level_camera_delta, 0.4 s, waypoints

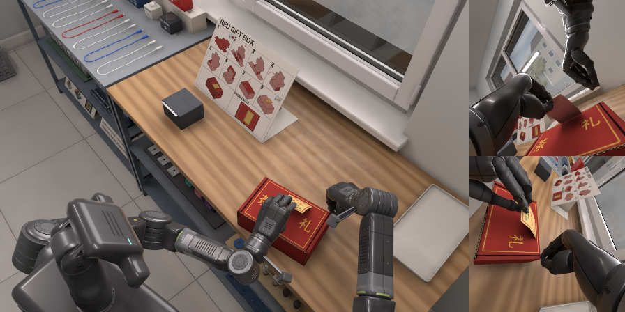R 277 973 577, 8 100 4, -42 0 91, 0, tips 15 41 124, 21 51 126, 4 49 125, -13 51 122, -28 53 109. L 151 951 584, 48 46 75, -26 89 -37, 0, tips 15 -40 124, 22 -51 125, 4 -51 126, -12 -51 121, -27 -49 109. Base. Camera 1115, -1 78 63, 100 1 0

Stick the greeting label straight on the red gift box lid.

R450515533t501503499i499496498m500499499r500501500l500500500 L491532488500500500500t501487495i499508497m500504498r500500500l500499500 B500500500
